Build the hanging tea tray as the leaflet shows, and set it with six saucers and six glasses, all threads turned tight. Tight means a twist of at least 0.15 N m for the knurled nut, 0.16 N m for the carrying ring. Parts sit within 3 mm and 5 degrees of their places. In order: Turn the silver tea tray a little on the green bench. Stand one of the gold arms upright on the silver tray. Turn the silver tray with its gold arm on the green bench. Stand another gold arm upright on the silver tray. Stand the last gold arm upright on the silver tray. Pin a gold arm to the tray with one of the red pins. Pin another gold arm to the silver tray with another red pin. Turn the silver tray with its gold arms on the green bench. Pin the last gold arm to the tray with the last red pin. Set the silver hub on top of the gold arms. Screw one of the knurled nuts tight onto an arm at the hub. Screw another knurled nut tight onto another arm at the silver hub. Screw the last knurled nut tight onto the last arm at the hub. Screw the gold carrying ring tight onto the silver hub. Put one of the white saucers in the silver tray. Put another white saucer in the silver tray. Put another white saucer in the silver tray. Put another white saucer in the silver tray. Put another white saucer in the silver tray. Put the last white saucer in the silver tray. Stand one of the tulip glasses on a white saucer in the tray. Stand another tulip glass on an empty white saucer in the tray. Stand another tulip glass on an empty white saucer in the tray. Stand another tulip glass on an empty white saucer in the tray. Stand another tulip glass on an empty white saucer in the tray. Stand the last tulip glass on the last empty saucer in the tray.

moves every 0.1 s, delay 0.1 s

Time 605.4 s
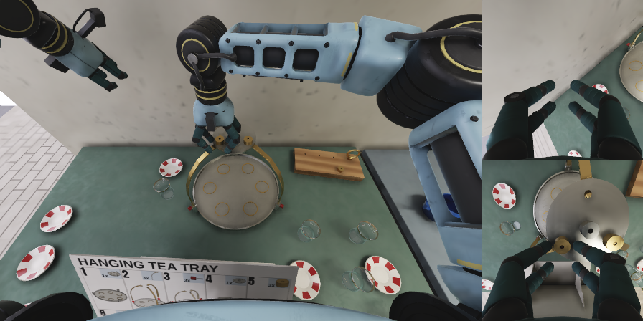C552 R488584323500600501600500501029t519477631i519523631m481523631r481478631e560528295 L420557357499577564571545446020t519518631i519482631m481482631r481518631e383543261 E500552

R501499499500498500500
R501499498
hold
hold
hold
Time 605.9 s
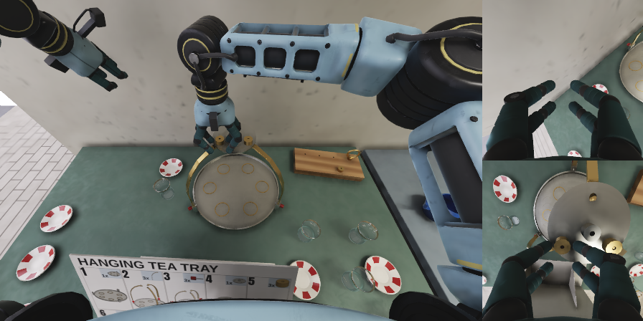C552 R488584323500600500600500507029t519477631i519523631m481523631r481477631e560528295 L420557357499577564571545446020t519518631i519482631m481482631r481518631e384543261 E500552

hold
Rt500506500i500496500m500495500r500504500
R500499499
Rt500506500i500496500m500495500
R500500499500502500500t500501499i500496500m500495500r500504500
R499500499500512500500i500501500r500504500
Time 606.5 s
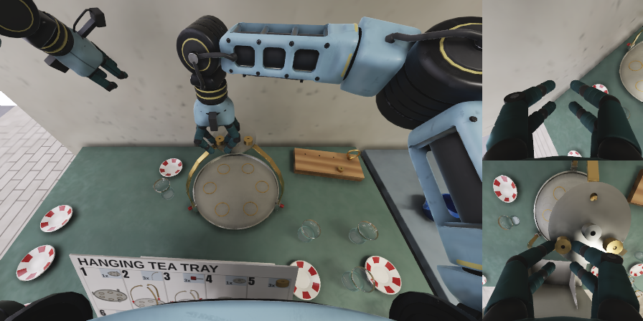C552 R488584323500600500600500507021t519482632i519520631m481518631r481481631e560528295 L420557357499577564571545446020t519518631i519482631m481482631r481518631e384543261 E500552

R497500500500526500500t500510497i500487496m500488496r500511497
R494499501500545500500t500518493i500476489m500478489r500522490
R492499502500561500500t500523489i500468483m500471483r500528484
R492499504501571500500t500519491i500472485m500482489r500518489
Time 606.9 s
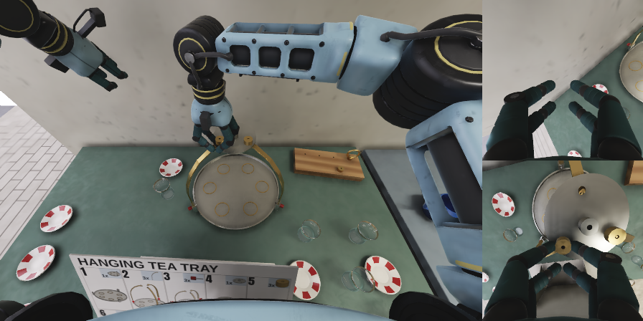C552 R487584323501600500597499475017t519484631i519518631m481505627r481493627e558527295 L420557357499577564571545446020t519518631i519482631m481482631r481518631e384543261 E500552

R492499506501575500500t500516494i500476489m500490495r500510495
R494499508501576500500t500514494i500478490m500492496r500508496e484491494
R496499509500577500500t500513495i500480491m500493497r500507497e484491494
R498499510500577500500t500512495i500481492m500495497r500506497
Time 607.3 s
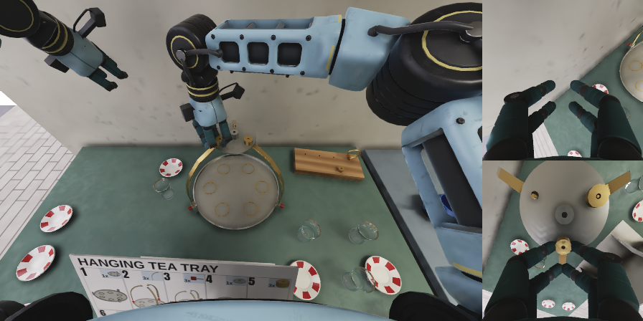C552 R484584326501600500547499412017t518484630i519518631m481505626r481494627e554525294 L420557357499577564571545446020t519518631i519482631m481482631r481518631e384543261 E500552

R500499511500575500500t500511496i500482493m500496498r500505498
R502499509501565500500i500483493r500504498
R503499507501552500500t500510496m500496498r500503498
R502499504501533500500
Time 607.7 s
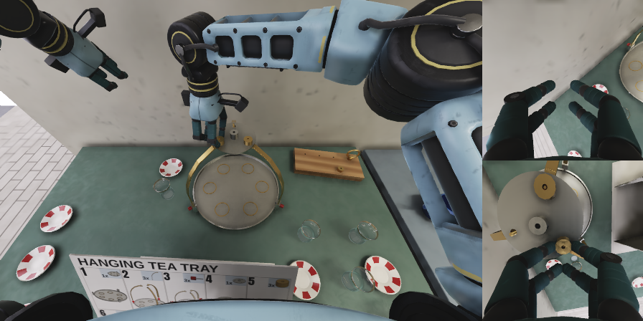C552 R484584329500600499469499405017t518484631i519518631m481506627r481493627e550523292 L420557357499577564571545446020t519518631i519482631m481482631r481518631e383543261 E500552

Ri500484494m500497499
R501499500
Rt500512496i500482493m500495498r500505498
hold
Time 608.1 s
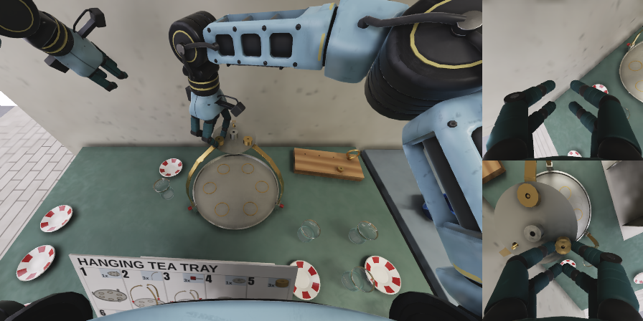C552 R484584330500600500449500414017t518484631i519518631m481506627r481493627e549522291 L420557357499577564571545446020t519518631i519482631m481482631r481518631e383543261 E500552

hold
R500499497500487500500t500506498i500491497m500498499r500503499
R499499495500473500500t500500499i500501500m500501500r500500499
R498499491500454500500t500498500i500502500m500503500r500498500
R499499489500439500500t500496500i500504500m500504500r500496500
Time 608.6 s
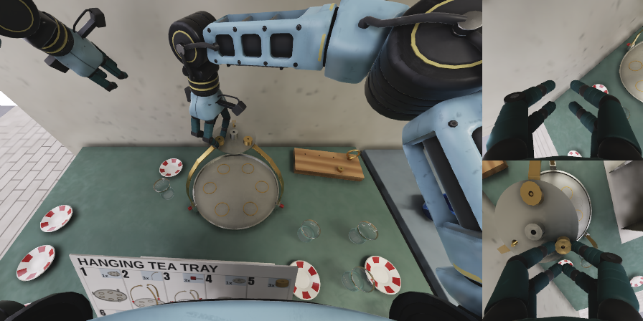C552 R484584330500600500459500409019t518483631i519519631m481506627r481492627e550522292 L420557357499577564571545446020t519518631i519482631m481482631r481518631e383543261 E500552

R501500487500429500500t500495500i500505500m500510502r500492502
R504500487500425500500t500494500i500505500m500512503r500490503
R507500488500424500500t500497500i500501500m500511503r500490503
R509499489500423500500m500508502r500492502
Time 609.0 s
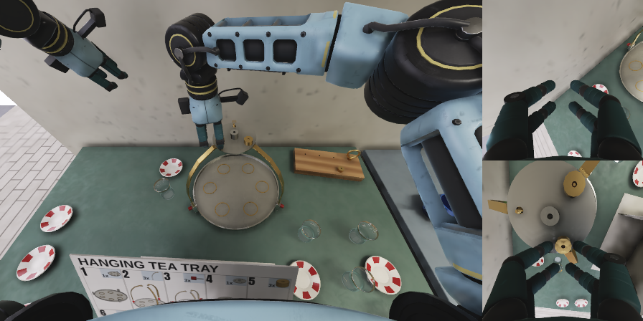C552 R484584326501600500530500405029t518478631i519524631m481514628r481486628e553524293 L420557357499577564571545446020t519518631i519482631m481482631r481518631e384543261 E500552

R510499491500423500500m500505501e514507504
R511499493500425500500m500504501r500497501e513507504
R511500495500435500500r500498501e512506503
R509500496500448500500
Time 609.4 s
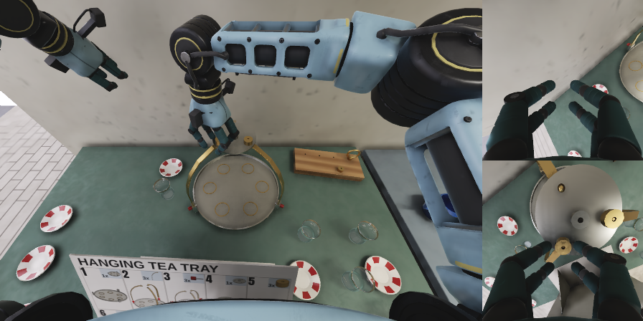C552 R486584324500600501592500460030t518477631i519523631m481521630r481479630e557526295 L420557357499577564571545446020t519518631i519482631m481482631r481518631e384543261 E500552

R506499498500468500500
R504499499500484500500
hold
hold
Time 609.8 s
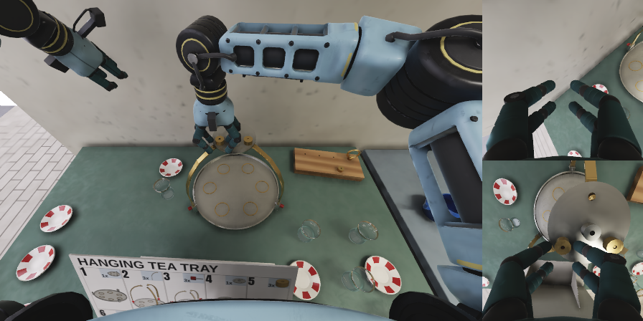C552 R488584323500600501600500505030t518477631i519523631m481523631r481477631e560528295 L420557357499577564571545446020t519518631i519482631m481482631r481518631e383543261 E500552

hold
hold
Rt500504500i500496500m500496500r500505500
hold
Rt500504500i500496500m500496500
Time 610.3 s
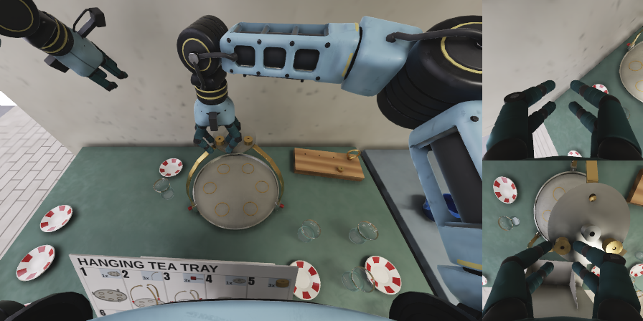C552 R488584323500600501600500506027t518479631i519522631m481522631r481479631e560528295 L420557357499577564571545446020t519518631i519482631m481482631r481518631e384543261 E500552

Rt500504500i500496500m500496500r500504500
Rt500504500i500496500m500496500r500503500
Rt500507498i500489497m500490497r500511497
Rt500516493i500475488m500476489r500524488
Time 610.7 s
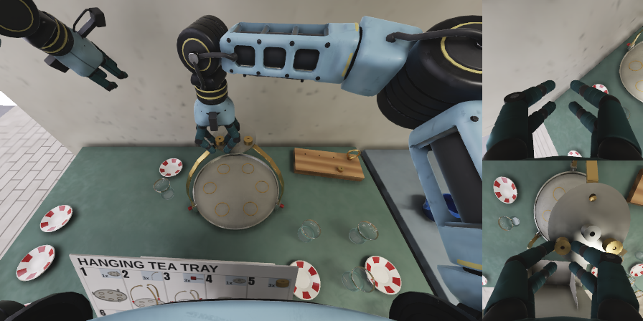C552 R488584323500600501600500506020t518482631i519518631m481517631r481484631e560528295 L420557357499577564571545446020t519518631i519482631m481482631r481518631e384543261 E500552

Rt500523488i500465480m500468481r500532480
R500500499500506500500t500520490i500470483m500478487r500522486
R498499499500517500500t500519492i500471485m500483491r500517491
R496499499500535500500t500517493i500472486m500485492r500515492
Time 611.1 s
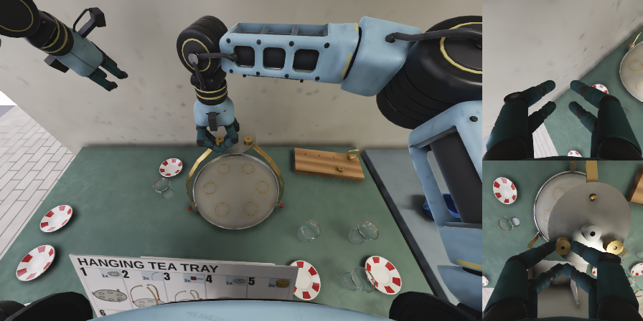C552 R488584323500600501600500505016t518484630i519517630m481506626r481495626e560528295 L420557357499577564571545446020t519518631i519482631m481482631r481518631e384543261 E500552

R493499501500553500500i500473487m500486493r500514493
R491499503500567500500t500516494i500474488m500487493r500513493
R491499505500574500500t500515494i500476489m500488494r500512494
R492499507501576500500t500514495m500489495r500511495
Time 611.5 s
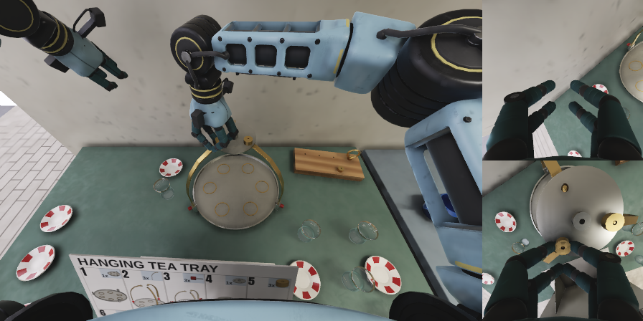C552 R486584324501600500585499448017t518484630i519517631m481506627r481495627e557526295 L420557357499577564571545446020t519518631i519482631m481482631r481518631e383543261 E500552

R494499509501577500500i500477490m500490495r500510495
R496499510501577500500t500513496i500478491m500491496e486492494
R499499511501577500500t500512496i500479492m500492496r500508496e488492494
R501499510500570500500i500481492m500493497r500507497e490493495
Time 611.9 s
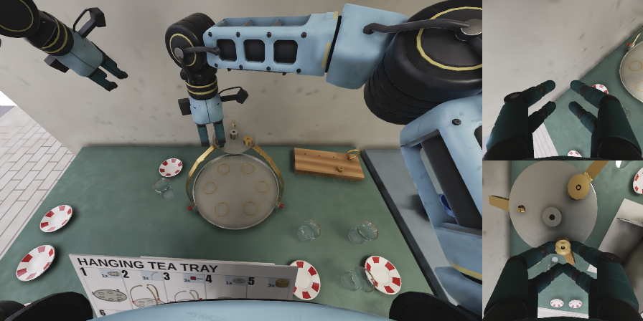C552 R484584327501600500526499403017t518484630i519517631m481506627r481495627e552524293 L420557357499577564571545446020t519518631i519482631m481482631r481518631e383543261 E500552

R502499508501559500500t500510496i500482493m500494497r500505497
R502499506501542500500t500509497i500484494m500496498r500504498
R502499503501524500500i500485495m500497499r500503499
Rt500508497i500486495m500498499r500503499
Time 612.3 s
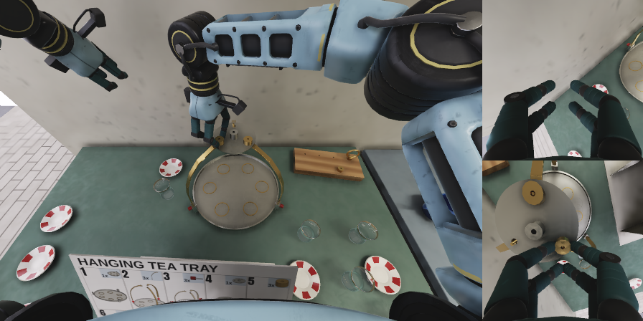C552 R484584330501600499458500409017t518483631i519517631m481507627r481494627e550522292 L420557357499577564571545446020t519518631i519482631m481482631r481518631e383543261 E500552

hold
Ri500487495r500502499
Rm500498499
R500500499500497500500t500506498i500490496
R499500497500487500500t500502500i500497499m500499500r500501500
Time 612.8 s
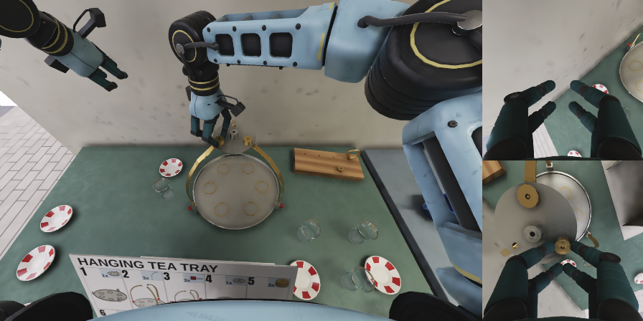C552 R484584330501600500449500414018t518483631i519517631m481507628r481494628e549522291 L420557357499577564571545446020t519518631i519482631m481482631r481518631e383543261 E500552

R499500495500474500500t500499500i500501500m500501500r500499500
R499499492500455501500t500497500i500503500m500503500r500497500
R499499489500439501500t500495500i500505500m500505500r500495500
R502499487500429500500t500494500i500506500m500511502r500488502
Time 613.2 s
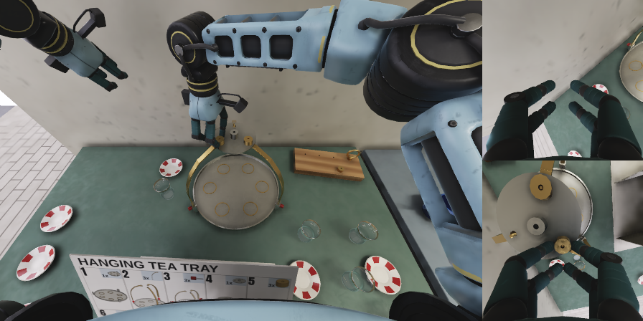C552 R483584329500600500479500402023t518481631i519520631m481509628r481492628e550522292 L420557357499577564571545446020t519518631i519482631m481482631r481518631e384543261 E500552

R504500486500424500500t500497500i500504500m500511503r500488503
R507500488500423500500i500501500m500510503r500489503
R508500489500423500500
R510499491500423500500r500496501
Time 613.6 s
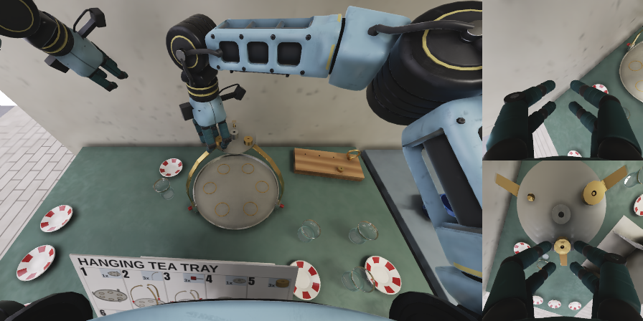C552 R484584325501600500559500419031t518476631i519524631m481520631r481480631e554525294 L420557357499577564571545446020t519518631i519482631m481482631r481518631e384543261 E500552

R511499493500425500500m500502500e513507504
R511499495500435500500r500498500e511506503
R509499497500449500500e509505502
R506500498500468500500e505505502
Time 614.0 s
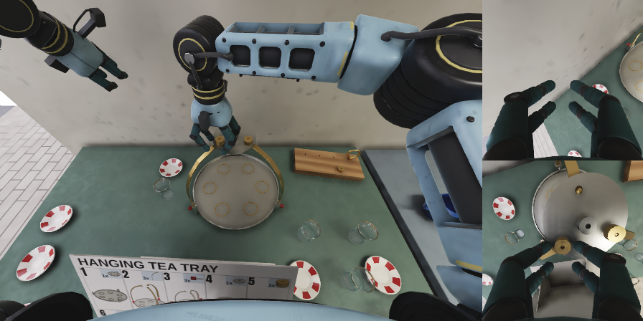C552 R487584323500600501599500486030t518477631i519523631m481522631r481478631e558527295 L420557357499577564571545446020t519518631i519482631m481482631r481518631e384543261 E500552

Re502503501
hold
hold
hold
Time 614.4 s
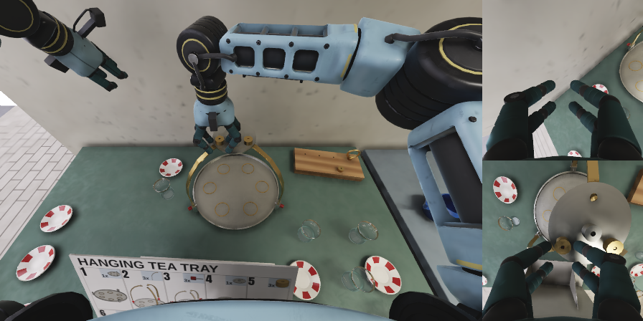C552 R488584323500600501600500506030t518477631i519523631m481523631r481477631e560528295 L420557357499577564571545446020t519518631i519482631m481482631r481518631e384543261 E500552

hold
Rt500505500i500495500m500495500r500505500
hold
Rt500505500i500495500r500505500
Rt500505500i500495500m500496500r500505500
Rt500508497i500488496m500489496r500512496
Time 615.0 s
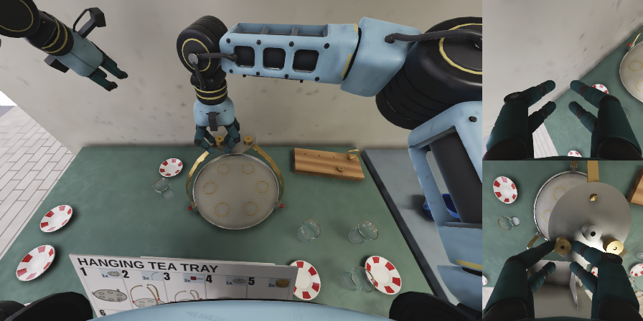C552 R488584323500600501600500506021t518481631i519519631m481518631r481481631e560528295 L420557357499577564571545446020t519518631i519482631m481482631r481518631e384543261 E500552

Rt500517493i500474488m500475488r500525488
R500499499500506500500t500523488i500465480m500468481r500531481
R499499499500517500500t500519491i500470484m500480488r500520488
R496499499500535500500t500518492i500472486m500485492r500515492
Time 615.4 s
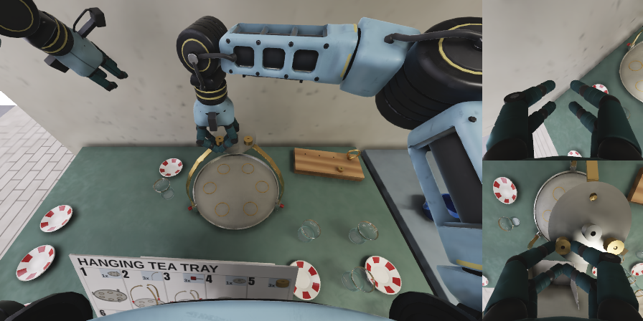C552 R488584323500600500600500503016t518484630i519517631m481505626r481495626e560528295 L420557357499577564571545446020t519518631i519482631m481482631r481518631e384543261 E500552

R493499501500553500500t500516494i500474488m500487494r500513494
R492499503500567500500t500515494i500475488m500488494r500512494
R492499505500574500500i500476489m500489495r500511495
R493499507501576500500t501514495i500478491m500491496r500509496
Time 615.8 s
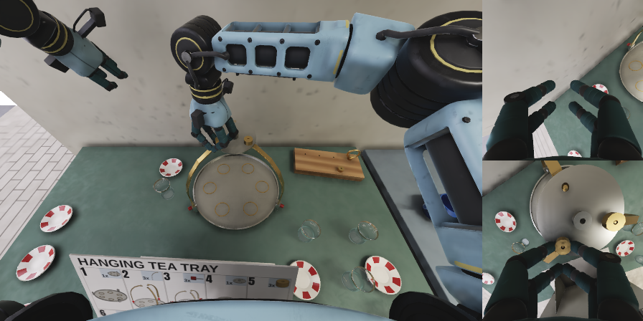C552 R486584324501600500585499448017t518484630i519517631m481505627r481494627e557527295 L420557357499577564571545446020t519518631i519482631m481482631r481518631e384543261 E500552

R494499509501577500500t501513495i500479491m500492496r500508496e484491494
R497499510501577500500t501512496i500480492m500493497r500507497
R499499511501577500500t500511496i500481492m500494497r500506497
R501499510500570500500i500482493
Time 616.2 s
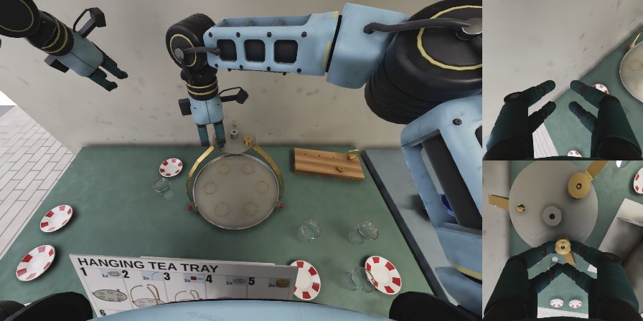C552 R483584327501600500516499401017t519484630i519517631m481506627r481494627e552524293 L420557357499577564571545446020t519518631i519482631m481482631r481518631e384543261 E500552

R503499508500559500500t500510497m500495498r500505498
R503499505500542500500i500483494
R502499502501524500500i500484494m500496498r500504498
hold
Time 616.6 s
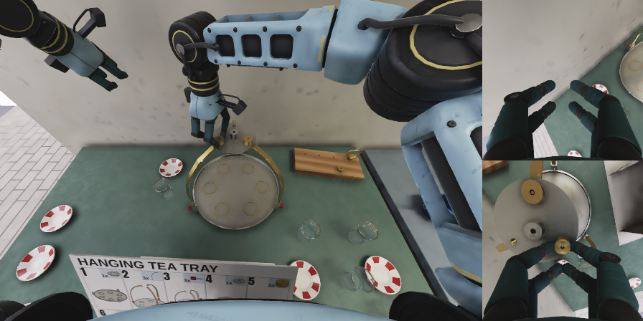C552 R484584330500600499454499411018t519483631i519517631m481506627r481494628e550522292 L420557357499577564571545446020t519518631i519482631m481482631r481518631e383543261 E500552

Rt500509497i500486495m500497499r500503499
R501499499i500487495m500498499r500502499
Rt500508497m500499499r500501499
R501499499500498500500t500506498i500491497m500499500r500501500
R500499497500488500500t500502499i500497499m500499500r500501500
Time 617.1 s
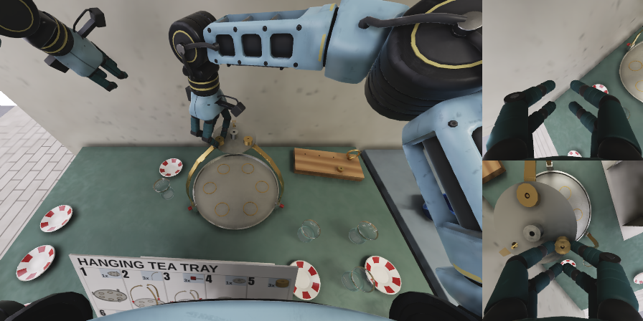C552 R484584330500600500450500414018t519483631i519517631m481507627r481493628e550522292 L420557357499577564571545446020t519518631i519482631m481482631r481518631e383543261 E500552

R499499495500474500500t500499500i500501500m500501500r500499500
R499499492500455500500t500497500i500503500m500503500r500497500
R500499489500440500500t500495500i500505500m500505500r500495500
R502500487500430500500t500494500i500506500m500511502r500489502
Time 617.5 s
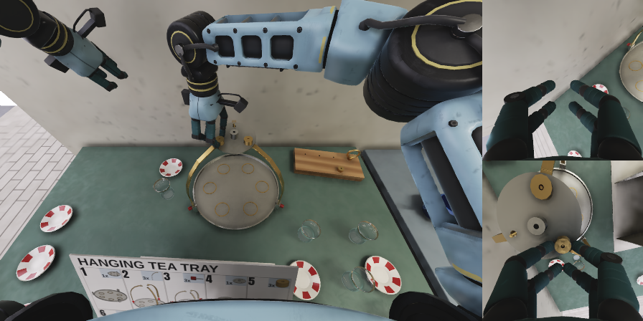C552 R483584329501600500480500402023t519481631i519520631m481508628r481491628e550523292 L420557357499577564571545446020t519518631i519482631m481482631r481518631e384543261 E500552

R504500487500425500500t500497500i500503500m500512503r500489503
R506500488500423500500i500501500r500490502e511506504
R508499489500423500500m500507502
R510499491500423500500r500496501
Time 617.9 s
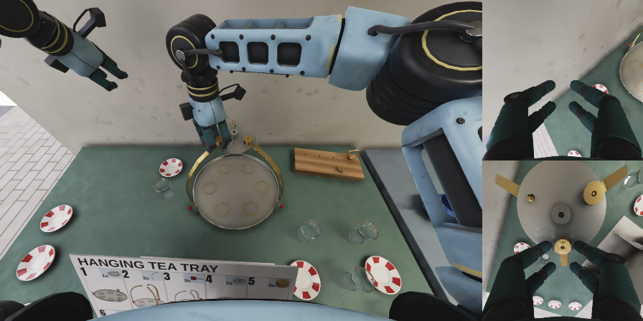C552 R484584325501600500550500413031t519476631i519524631m481519630r481481630e554525294 L420557357499577564571545446020t519518631i519482631m481482631r481518631e384543261 E500552

R511499492500425500500
R511500495500435500500
R509500497500449500500r500499500
R506500498500468500500
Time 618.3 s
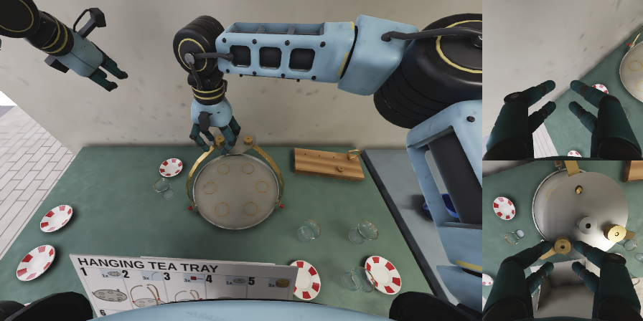C552 R487584323500600501598500478030t519477631i519524631m481522631r481478631e559527295 L420557357499577564571545446020t519518631i519482631m481482631r481518631e384543261 E500552

hold
R502499499500494500500
hold
hold
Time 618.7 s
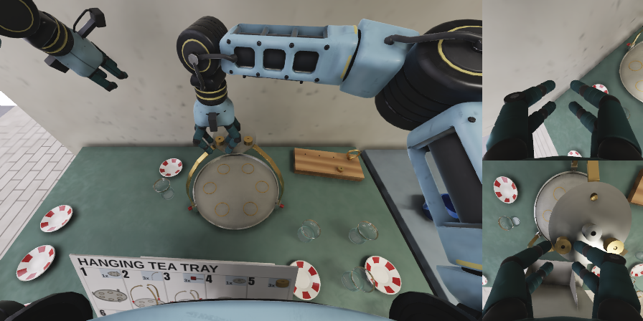C552 R488584323500600501600500507030t519477631i519524631m481522631r481477631e560528296 L420557357499577564571545446020t519518631i519482631m481482631r481518631e384543261 E500552

hold
Rt500505500i500495500m500495500r500505500
hold
Rt500505500i500495500m500495500
Rt500505500i500495500m500496500r500505500
Rt500508497i500488496m500488496r500511496
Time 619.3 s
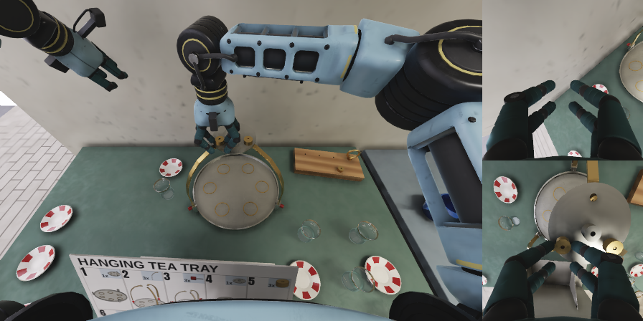C552 R488584323500600501600500507022t519481631i519520631m481518631r481481631e560528296 L420557357499577564571545446020t519518631i519482631m481482631r481518631e384543261 E500552

Rt500517493i500474488m500475488r500525489
R500500499500506500500t500522488i500466480m500469481r500530482
R499499499500518500500t500518491i500471484m500481488r500519489
R496499499500535500500t500517493i500473487m500486493r500514493
